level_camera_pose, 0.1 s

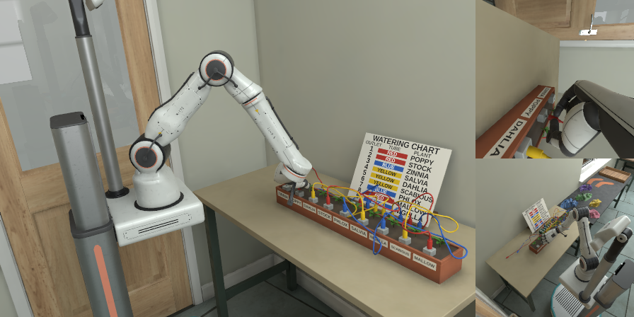R 191 648 1471, 57 59 57, -70 -1 71, 0, tips 25 55 154, 26 83 156, 9 64 89, -14 61 79, -31 60 72. Base. Camera 1558, -3 33 94, 100 10 0
R548662618557559557430499571000t500500500i500500500m500500500r500500500l500500500 B500500500

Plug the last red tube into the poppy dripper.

R547662617557559557430499571000t501508495i501492495l501500501
